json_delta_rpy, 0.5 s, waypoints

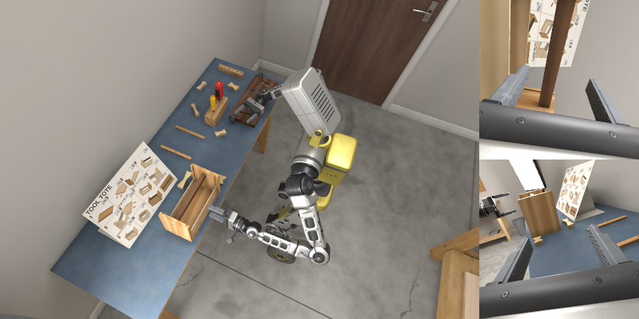R 453 -188 168, 34 94 0, 94 -34 0, 78. L 375 383 170, 100 -4 0, 0 0 100, 80. Base. Camera 94 834 1473, 18 -49 -85, -93 -38 3

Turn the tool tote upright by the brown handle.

{"right": {"position": {"x": 0.1, "y": 0.1, "z": 0.0}}, "left": {"position": {"x": -15.4, "y": 1.2, "z": 3.4}, "rotation": {"roll": -0.1, "pitch": -0.2, "yaw": 0.0}}}
